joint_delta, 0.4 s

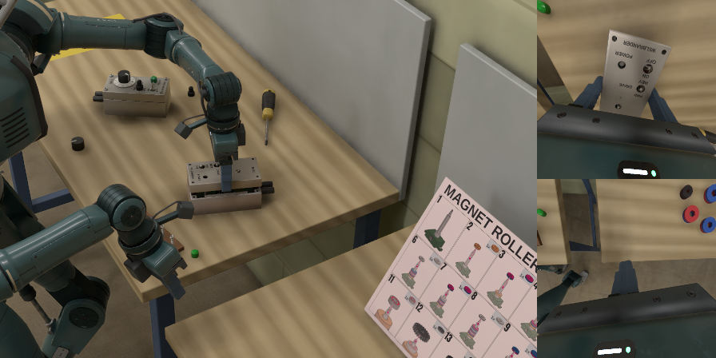R joints 83 73 -77 116 -99 78 -5, 466 -315 146, 36 9 -93, 71 -67 21, 0. L joints 77 26 -76 89 -102 98 -104, 495 95 78, 0 0 -100, -26 97 0, 76. Torso joints 397. Base. Camera 687 -1362 1247, -5 78 -63, 100 8 2

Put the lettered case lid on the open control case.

R500500500500500500500501 L495501497498496494498493 B500500500
